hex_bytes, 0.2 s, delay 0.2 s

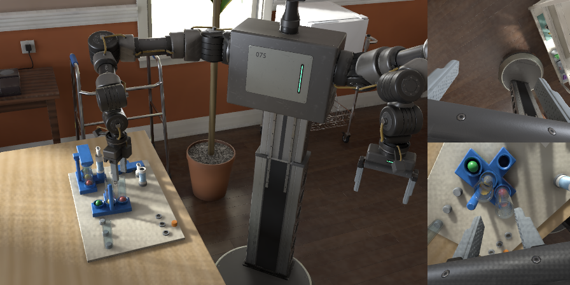R -289 929 1321, 0 100 0, 31 0 95, 45. L 454 712 963, 0 100 0, -92 0 39, 110. Base. Camera 1091, 2 52 86, 100 -4 0

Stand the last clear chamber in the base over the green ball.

7715F77E8800800800869800800800800800800000800800800
